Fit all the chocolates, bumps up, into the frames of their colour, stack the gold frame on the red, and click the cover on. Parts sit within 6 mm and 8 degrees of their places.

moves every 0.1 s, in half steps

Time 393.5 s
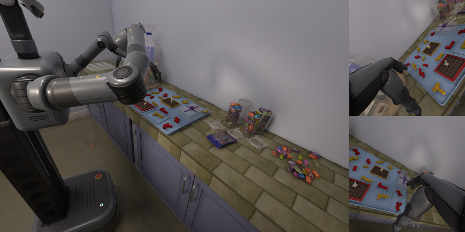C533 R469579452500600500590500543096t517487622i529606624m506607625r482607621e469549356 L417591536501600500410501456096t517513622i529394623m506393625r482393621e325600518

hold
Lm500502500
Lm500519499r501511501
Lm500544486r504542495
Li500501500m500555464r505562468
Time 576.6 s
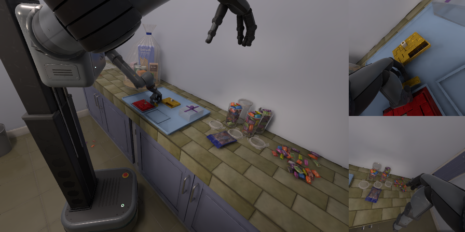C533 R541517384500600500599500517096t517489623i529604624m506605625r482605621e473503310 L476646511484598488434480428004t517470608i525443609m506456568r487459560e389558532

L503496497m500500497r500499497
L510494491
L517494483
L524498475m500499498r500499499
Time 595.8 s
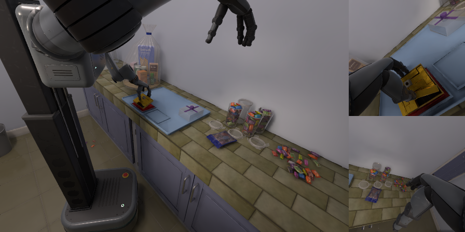C533 R541517384500600500599500517096t517489623i529604624m506605625r482605621e473503310 L456629503500600500427501432058t518483625i528409625m506408625r486457556e373540534

Lt500482495i498521498m500516498r500500501
Lt500489497i499517498m500512498r500501502
L497502501500500500500t501496499i499510499m500506499r500501503
L506496502t500499500i500504500m500502500r500501504
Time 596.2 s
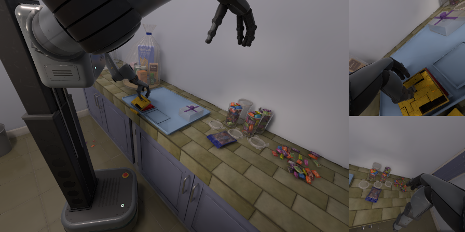C533 R541517384500600500599500517096t517489623i529604624m506605625r482605621e473504310 L456629502500600500427500432035t517475622i526426624m506421623r487458558e373539535

Lt500497500i500502500m500502500r500501503
Lt500496500i500503500m500503500r500501502
Lt500493499i500504500m500503500
Lt501492499i500504500m500504500
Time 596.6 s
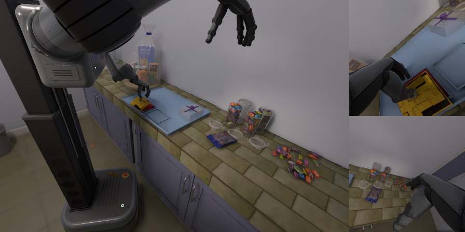C533 R541517384500600500599500517096t517489623i529604624m506605625r482605621e473504310 L456628502500600500427500432031t517474623i526429624m506424624r487459561e373539535

L501502503t501491498i500505499m500504499
Lt501490498i500504500m500505500r500500499
Lt501488497i500504499m500504499
Li500503500m500503500
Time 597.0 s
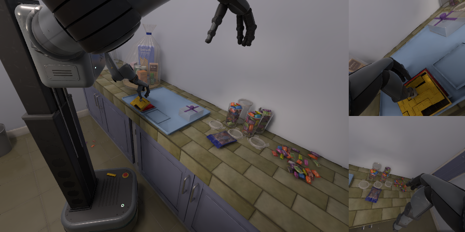C533 R541517384500600500599500517096t517489623i529604624m506605625r482605621e473504310 L456628502500600500426500432021t517470622i525435623m506430623r487459560e373539535

Lt501492499m500501500
Lt501492498i500501500m500501500
Lt501490498i500502500m500502500
Lt501489498i500503500m500503500
Lt502488497m500503500r500499500
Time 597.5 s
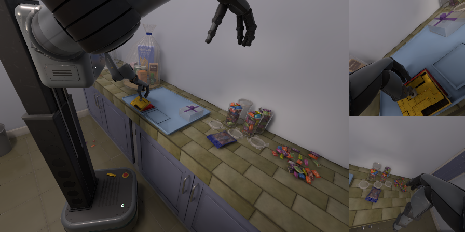C533 R541517384500600500599500517096t517489623i529604624m506605625r482605621e473504310 L456628502500600500426500432017t516469623i525438624m506433623r487459560e373539535

Lt502486496i500504499m500504499
Lt502485496i500504499m500504499r500499499
Lt502485495i500504499m500504499r500500499
Lt502484495i500503499r500500499
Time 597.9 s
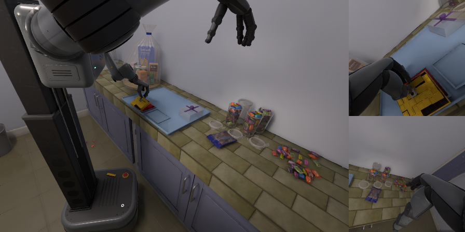C533 R541517384500600501599500517096t517489623i529604624m506605625r482605621e473504310 L456628502500600500426500432005t517462621i524443622m506437622r487458559e373539535

Lt502484495i500503499m500503499r500500499
Lt501491497i500503499m500503499
Lt499513505i500494502m500496503r500501502
Lt499509505i500498502m500499503r500502508
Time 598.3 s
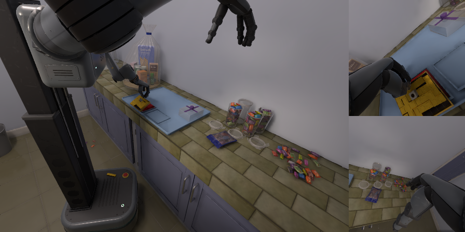C533 R541517384500600500599500517096t517489623i529604624m506605625r482605621e473504310 L456628503500600500426500432003t517459621i525440623m506437623r487459560e373539535

Lt499506504i500500502
Lt500499501m500504500
Lt500496500i500505500m500504500
Lt500496500i499506500m500504500
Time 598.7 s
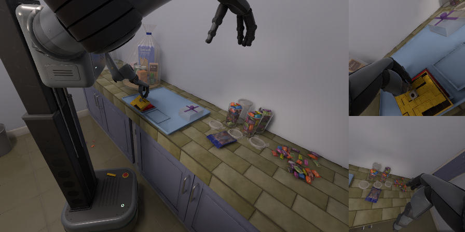C533 R541517385500600500599500517096t517489623i529604624m506605625r482605621e473504310 L456628503500600500427500432001t517459624i524443625m506441624r487460567e373539535

L500498500i499506500m500504500
L500494500i500505499m500504500
L500488500i500503499m500504500
L500482500m500504500
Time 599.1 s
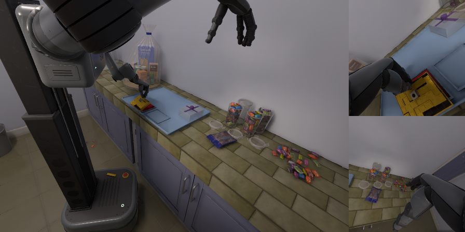C533 R541517384500600500599500517096t517489623i529604624m506605625r482605621e473504310 L456627503500600500427500432000t516459624i524447625m506446624r487460567e373538535

L500476500t501497499m500500499
L500472500t501494498i500504499m500500499r500499498
L503472491500502500500r500500497e478508490
L504478489r500500497e421572448
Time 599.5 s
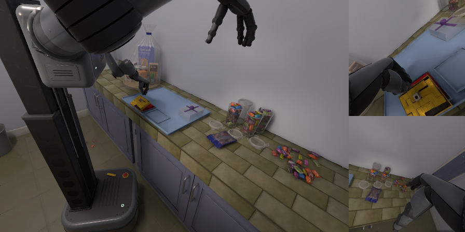C533 R541517384500600500599500517096t517489623i529604624m506605625r482605621e473504310 L457622502500600500426500433000t517457623i524447625m506446624r487459565e372536535

L499484502500498500500r500500497e403592422
L495490509t501496499e429570427
Lr500499498e460544451
L502500501
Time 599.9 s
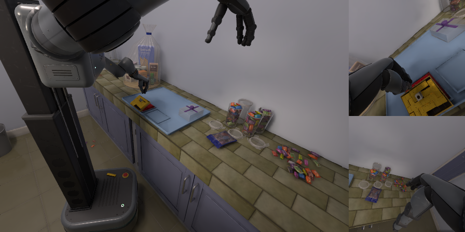C533 R541517384500600500599500517096t517489623i529604624m506605625r482605621e473504310 L456619503500600500427500432000t516458624i524447625m506446624r487459562e356551521

L502500501
hold
hold
Li500503499 B496500500
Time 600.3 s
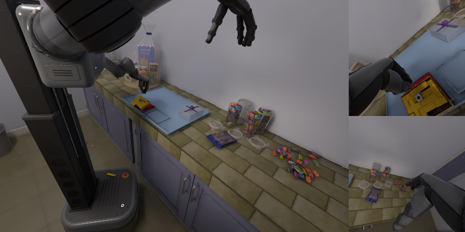C533 R541517384500600500599500517096t517489623i529604624m506605625r482605621e473504310 L456619503500600500427500432000t516458624i524447625m506446624r487459561e356551520

B484500500
Lt500496499 B468500498
B455501491
B450502487
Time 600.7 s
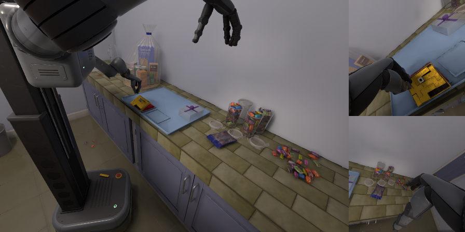C533 R531518386500600500598500519096t517489623i529604624m506605625r482605621e463504309 L443619502500600500428500431000t516457624i524447625m506446624r487459561e342551517

Lt501497498 B451502489
B460502492
B475502493
hold
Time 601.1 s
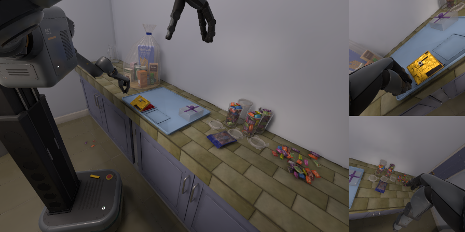C533 R510516379501600500599499517096t517489623i529604624m506605625r482605621e444504305 L425619497501600500427501432000t516458623i524447625m506446624r487459561e326551515

hold
Lt501496499
hold
hold
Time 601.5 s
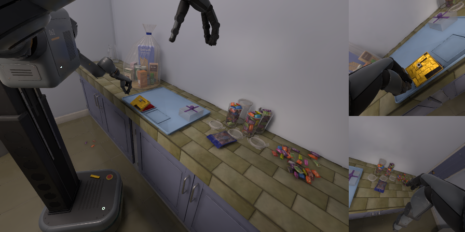C533 R513517378500600500599500516096t517489623i529604624m506605625r482605621e444504304 L428619497500600500426500432000t516458623i524447625m506446624r487459561e327551515

hold
hold
hold
hold
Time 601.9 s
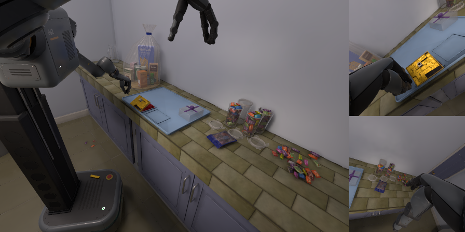C533 R512517379500600500599500517096t517489623i529604624m506605625r482605621e444504305 L427619497500600500427500432000t516458623i524447625m506446624r487459561e327551515

hold
Lt501497499i500501499 B500500500
Lt500509502i501490502m500493502r500501502
Lt498531503i504457500m500469503r500499520
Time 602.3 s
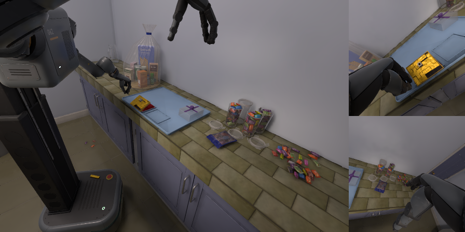C533 R512517379500600500599500517096t517489623i529604624m506605625r482605621e444504305 L427619497500600500427500432005t516462624i525440626m506441625r487460563e327551515

Lt499557497i506438491m500442495r498471548
Lt501563486i506441482m500437484r495432547
Lt502546484i504468484r493415519
Lt502525485r495442496
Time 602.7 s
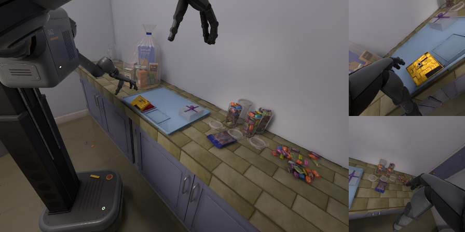C533 R512517379500600500599500517096t517489623i529604624m506605625r482605621e444504305 L427619497500600500427500432096t517528614i531376611m506375612r481385613e327551515

Li501493494m500492494
Lr499490494
Lt500503498
L500500500500502500500t500502498
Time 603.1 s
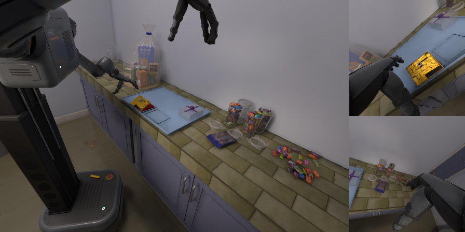C533 R512517379500600500599500517096t517489623i529604624m506605625r482605621e444504305 L427619497500600500427500432096t517536608i532371607m506369608r480370604e327551515

L503500499503508499500
L505502498506518500500
L510504495511528500500
L515504495513536500500
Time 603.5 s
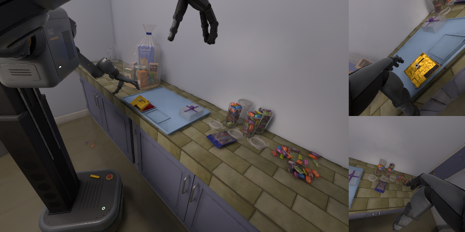C533 R512517379500600500599500517096t517489623i529604624m506605625r482605621e444504305 L429620497501600506416504445096t517537606i532370607m506369608r479369604e328549517

L517506494513544498500
L519506494515550499500e523464530
L517506494517550500500e529462532
L517506494515550499500e529466525
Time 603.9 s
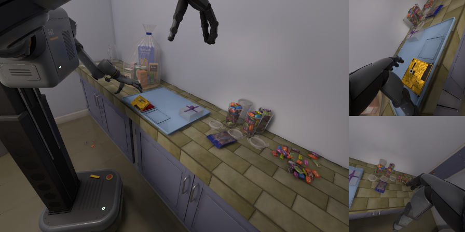C533 R512517379500600500599500517096t517489623i529604624m506605625r482605621e444504305 L433621496505599516403509475096t517537606i532370607m506369608r479369604e333542523

L517508495515550499500e526468522
L517506495515550499500e529472519
L517506494515550499500e531472520
L519506494516550497500e532476518
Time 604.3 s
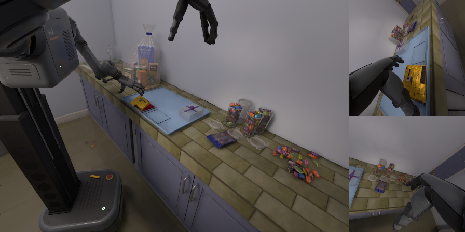C533 R512517379500600500599500517096t517489623i529604624m506605625r482605621e444504305 L437622495515595526402510520096t517537606i532370607m506369608r479369604e339535528

L517508495518548498500
L516508497517548500500
L517506495515550499500
L518506496515550499500
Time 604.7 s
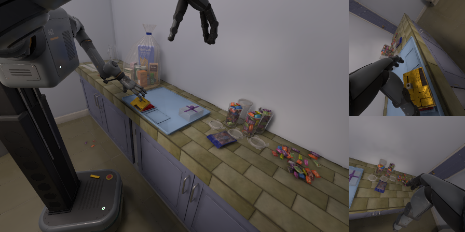C533 R512517379500600500599500517096t517489623i529604624m506605625r482605621e444504305 L441623494526592531415506552096t517537606i532370607m506369608r479369604e346531531

L518510498515546501500
L518520502513538500500
L521538512506522500500
L520548516
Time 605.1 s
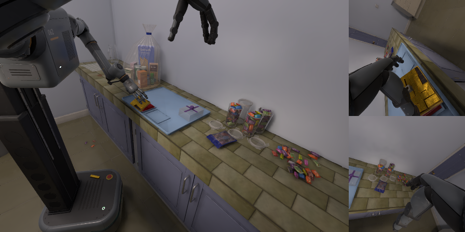C533 R512517379500600500599500517096t517489623i529604624m506605625r482605621e444504305 L446630495534589531432500574096t517537606i532370607m506369608r479369604e352532533

L514538514
L508524507
L503512503
hold
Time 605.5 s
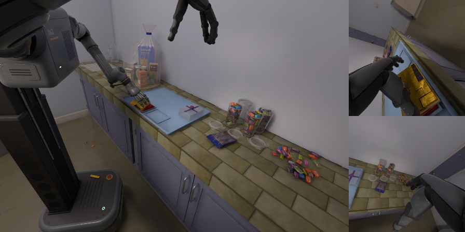C533 R512517379500600500599500517096t517489623i529604624m506605625r482605621e444504305 L448635497534589531432500573096t517537606i532370607m506369608r479369604e353539532

hold
hold
L504506501
L507512505
L509516505
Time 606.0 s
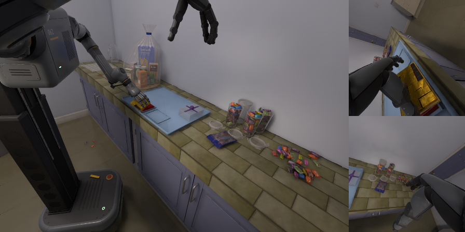C533 R512517379500600500599500517096t517489623i529604624m506605625r482605621e444504305 L449636497534589531432500573096t517537606i532370607m506369608r479369604e353540532

L509520505
L509518505
L507514505
hold
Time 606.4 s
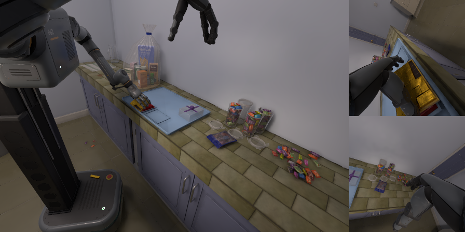C533 R512517379500600500599500517096t517489623i529604624m506605625r482605621e444504305 L451640498534589531432500573096t517537606i532370607m506369608r479369604e355544532

L500502500
Lt500497502i500503503m500503503r500503503
Lt500495504i499506505m500505505r501505505
Li499506505m500505505r501505505
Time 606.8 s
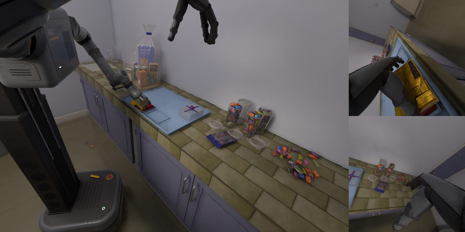C533 R512517379500600500599500517096t517489623i529604624m506605625r482605621e444504305 L451640498534589531432500573096t517535607i531373609m506372610r480372606e355544531

Lt500496504i499506504m500506504r501506505
Lt500496504i499505504m500506504r501506505
Li499505504m500506504r501506504
Lt500493505i500499499m500505503r501506504
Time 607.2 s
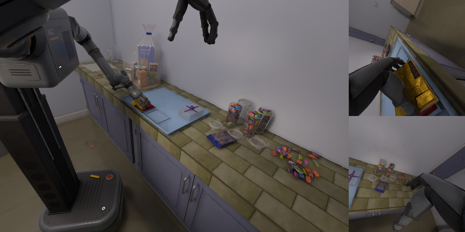C533 R512517379500600500599500517096t517489623i529604624m506605625r482605621e444504305 L451640498534589531432500573096t517532611i531379614m506379616r481379613e355544531

Lm500502502r501506504
Lt499496503i500502501m500501500r500501500
Lt499493504i499507505m500503501r500503501
Lt499486507i499512506m500506502r500505502
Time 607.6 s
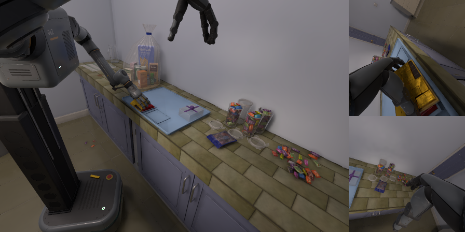C533 R512517379500600500599500517096t517489623i529604624m506605625r482605621e444504305 L451640498534589531432500573096t517529614i531379614m506380616r481380614e355544531

Lt499480509i499514506m500509502r500505502
Li499513505m500508502
Lt499480509i499513506m500509503r500505502
Li499513505
Li500513505
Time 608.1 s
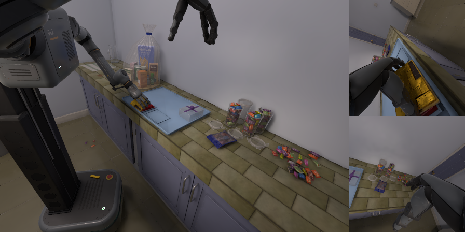C533 R512517379500600500599500517096t517489623i529604624m506605625r482605621e444504305 L451640498534589531432500573096t517528615i530382616m506382618r481382614e355544532

Lt500480508i500512505m500508502r500504502
hold
hold
L501498503
L501494503502500501500t500481508i500512505r500505502
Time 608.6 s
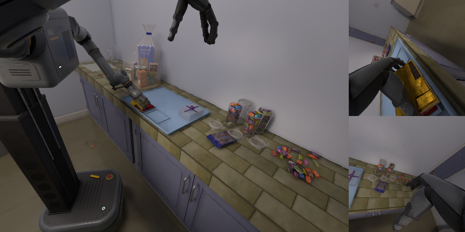C533 R512517379500600500599500517096t517489623i529604624m506605625r482605621e444504305 L451639498534589531432501573096t517527615i530381615m506382617r481382614e354544532

L502490501
L501488498499500502500
L501488498
L500488500
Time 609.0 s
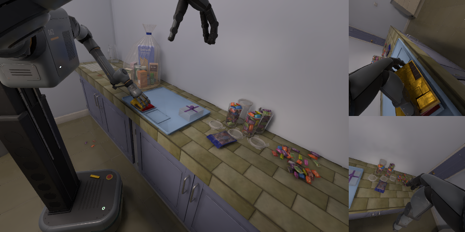C533 R512517379500600500599500517096t517489623i529604624m506605625r482605621e444504305 L451638498533589531432500573096t517528615i530382616m506382618r481382615e356541533

Lt500481508i500511504r500505502
L501496498
Li500510504r499505502
Li500510504r499504502
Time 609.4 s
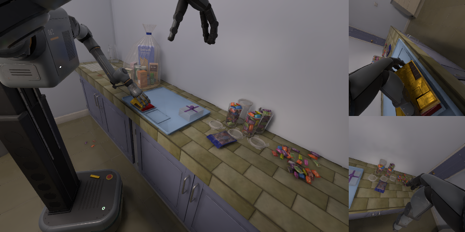C533 R512517379500600500599500517096t517489623i529604624m506605625r482605621e444504305 L451637498533589531432500573096t517528615i530382616m506382618r481383615e356540533

Lt499482508i500510504r499505502
L498494499496500505500i500510504m500508502r499505502
L500490500491500512500t499481509i500511505m500508503r499505502
L502488501486500516500i501509504m500507502r500502501
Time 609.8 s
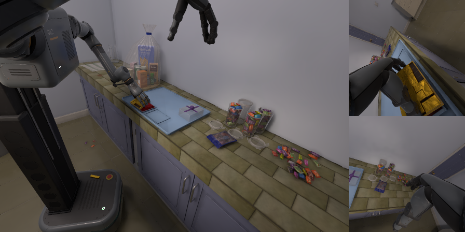C533 R512517379500600500599500517096t517489623i529604624m506605625r482605621e444504305 L451635497528592527432499574096t516517620i530388619m506388620r481387617e359536534

L502492505483500517500t500478506i499517507m500511505
L502492505483500517500t501477503i499516506
L501496504489500513500t501480502m500507503
Lt501479503i499516505m500510502
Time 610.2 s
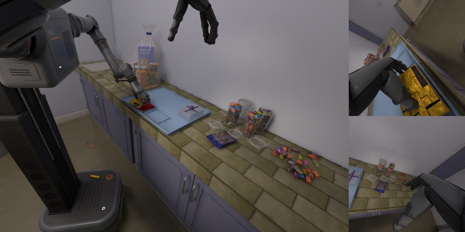C533 R512517379500600500599500516096t517489623i529604624m506605625r482605621e444504305 L451633497518597518433499574084t517500624i529399624m506398624r481387617e368527536

L499504504t501482503
Li499514503
hold
L501502503500500500500t501483501i499515500m500508500
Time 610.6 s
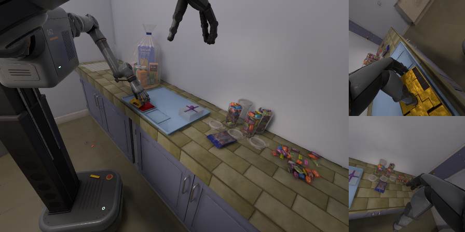C533 R512517379500600500599500517096t517489623i529604624m506605625r482605621e444504305 L450633497518597518433499574073t517494626i528405627m506404625r481387617e368527536

Li499514500
Lt500485500i499512499
Lt501487498i499510499m500504499
Lt501487498i499510499
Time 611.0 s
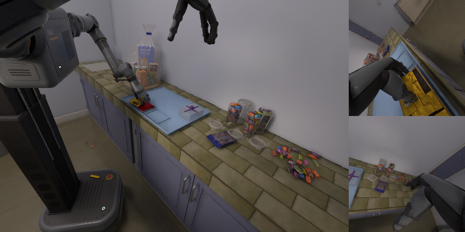C533 R512517379500600500599500517096t517489623i529604624m506605625r482605621e444504305 L450632497518597518432498574059t517487626i527412626m506411625r481387617e368526536

Lt501486497i499511499m500504499
L501508503502500501500t501486497i499512499m500505499
L502510501504498499500t501485497i499513499m500506500
Lt502481495i499517498m500511499
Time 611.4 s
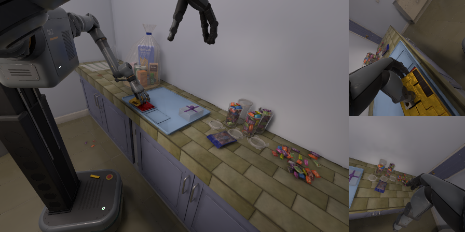C533 R512517379500600500599500517096t517489623i529604624m506605625r482605621e444504305 L450632497517596521432496573047t516481624i527418625m506417624r481387617e369525536

Lt502479494i498519497m500513499
Lt502479495i498519497m500512499
L501502503500500500500t503480495i499518497m500511499
Lt501488497i499513498m500509499
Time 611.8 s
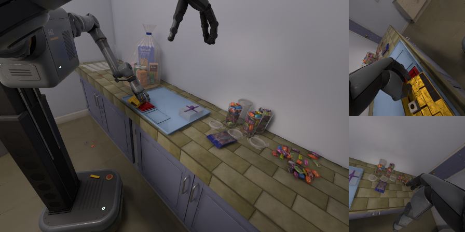C533 R512517379500600500599500517096t517489623i529604624m506605625r482605621e444504305 L450633497517596521432496573012t518462619i525436622m506430623r481387617e369526536

Lt501492497i499509498m500509499
Lt500494498i499507498m500508499
Li500505499
Lt500496499i500505499m500504499
